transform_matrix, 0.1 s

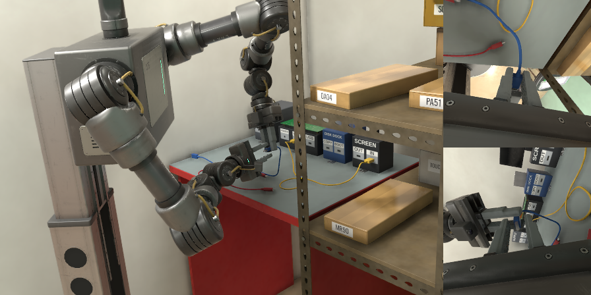R 385 253 141, 61 79 2, 31 -21 -93, 26. L 401 277 142, 15 -41 -90, 73 -57 38, 16. Base. Camera 449 -1301 698, -12 94 -32, 99 10 -9
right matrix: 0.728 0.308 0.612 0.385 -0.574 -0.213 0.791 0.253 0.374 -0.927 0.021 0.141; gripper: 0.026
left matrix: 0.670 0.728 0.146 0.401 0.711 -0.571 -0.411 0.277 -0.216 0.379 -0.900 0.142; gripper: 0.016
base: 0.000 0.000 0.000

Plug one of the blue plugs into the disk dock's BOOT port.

right matrix: 0.728 0.308 0.613 0.372 -0.574 -0.214 0.790 0.237 0.374 -0.927 0.021 0.141
left matrix: 0.670 0.728 0.146 0.401 0.711 -0.571 -0.411 0.277 -0.216 0.379 -0.900 0.143; gripper: 0.000
